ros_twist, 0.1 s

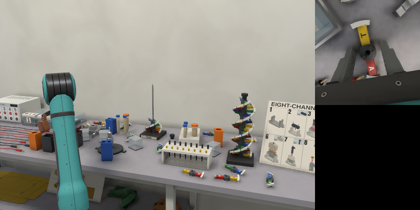R 486 625 19, 24 -2 -97, -7 -100 0, 43. Base. Camera -493 -777 590, 78 57 -25, 58 -81 -1

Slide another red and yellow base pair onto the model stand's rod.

twist: {linear: {x: 0.004, y: -0.002, z: -0.009}, angular: {x: 0.00, y: 0.00, z: 0.00}}
gripper: {position: 0.003}
cmd_vel: {linear: {x: 0.000, y: 0.000}, angular: {z: 0.00}}
